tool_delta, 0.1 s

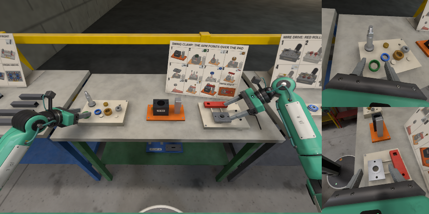R 325 469 430, -75 66 2, 3 -1 100, 78. L -377 488 434, 30 60 74, 93 -1 -37, 57. Base. Head 0 46. Camera 1373, 0 72 69, 100 0 0

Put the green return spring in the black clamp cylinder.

R500500500 L495500510500500500500 B500500500
